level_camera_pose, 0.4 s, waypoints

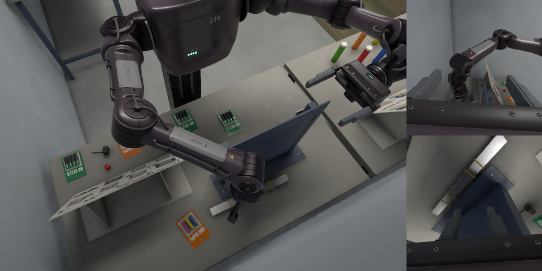R 128 855 227, 11 95 28, -94 1 33, 42. L 285 508 335, -90 7 -44, -44 4 90, 110. Base. Camera 1828, 0 90 44, 100 0 0
R532714307511595528406501533042 L571627334410507456456504590110 B500500500

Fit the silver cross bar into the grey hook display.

R535727306526594522429503570042
